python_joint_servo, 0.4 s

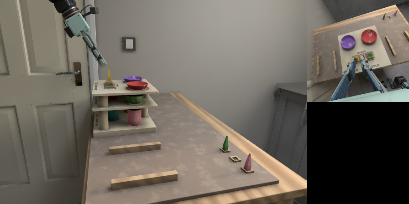R joints -30 10 16 98 -30 55 63, 482 299 277, 50 -3 -87, -6 -100 0, 19. Torso joints 329. Base. Camera 434 -542 366, 29 91 -30, 95 -30 2
arm.servo_j([-0.521, 0.173, 0.287, 1.710, -0.530, 0.968, 1.093])
arm.gripper.move(0.019)
torso.move(0.329)
base.move(0.000, 0.000, 0.000)

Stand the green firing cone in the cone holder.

arm.servo_j([-0.360, 0.162, 0.215, 1.735, -0.435, 0.858, 0.846])
arm.gripper.move(0.022)
